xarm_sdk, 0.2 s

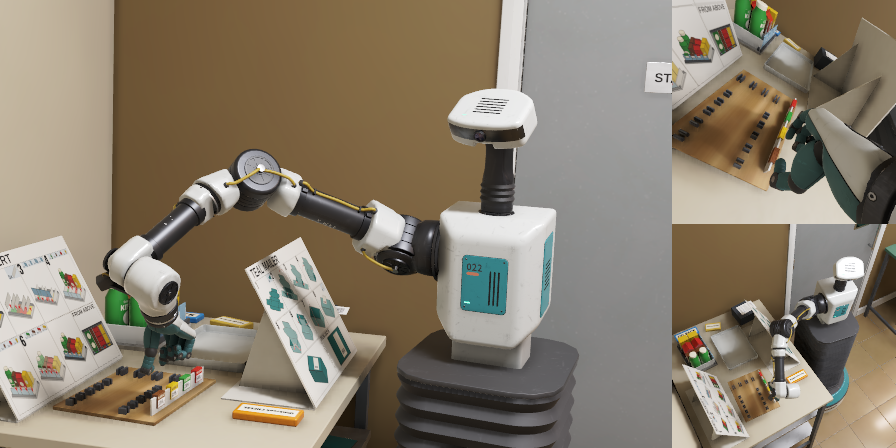R 372 -537 946, 0 -16 -99, -100 -9 1, 20, tips 17 23 106, 17 71 107, 6 43 75, -10 40 66, -22 39 59. Base. Camera 1772 351 1470, -92 -36 -14, -37 93 5
arm.set_servo_cartesian([371.7, -537.4, 946.0, 179.2, -9.2, -84.5])
arm.set_gripper_position(174)
arm.move_thumb(17.1, 22.6, 106.3)
arm.move_index(16.8, 71.1, 107.5)
arm.move_middle(6.1, 43.4, 74.8)
arm.move_ring(-10.0, 40.0, 65.8)
arm.move_little(-21.6, 38.7, 59.2)
base.move(0.0, 0.0, 0.0)

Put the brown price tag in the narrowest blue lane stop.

arm.set_servo_cartesian([370.2, -537.5, 946.6, 179.4, -9.2, -84.5])
arm.set_gripper_position(175)
arm.move_thumb(17.1, 22.5, 106.3)
arm.move_middle(6.1, 43.5, 75.1)
arm.move_ring(-10.0, 40.1, 65.6)
arm.move_little(-21.4, 38.6, 59.7)
base.move(1.5, 0.7, 0.5)
